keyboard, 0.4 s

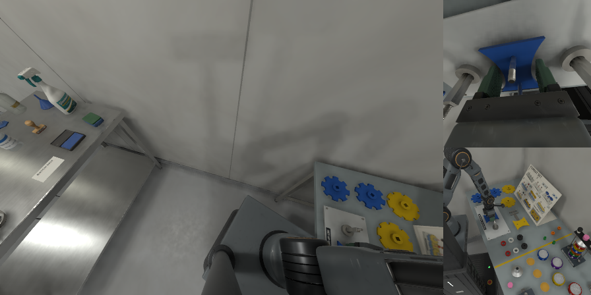R 513 712 -70, 0 100 0, -30 0 -96, 63. Base. Camera 1600, 0 86 52, 100 0 0

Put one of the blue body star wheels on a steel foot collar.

> d4 r67 w16 x8
